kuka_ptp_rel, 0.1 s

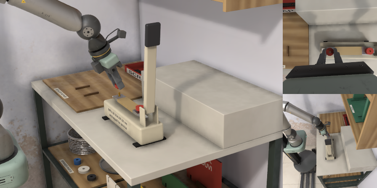R joints -13 -4 -28 124 11 37 -28, 458 -92 128, 40 4 -91, 8 -100 0, 24. Torso joints 392. Base. Camera -122 -1436 645, 41 84 -36, 89 -46 -4

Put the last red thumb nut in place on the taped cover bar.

PTP_REL {A1 0.03, A2 0.17, A3 -0.09, A4 0.27, A5 0.31, A6 -0.39, A7 -0.38}
GRIP(14.2)
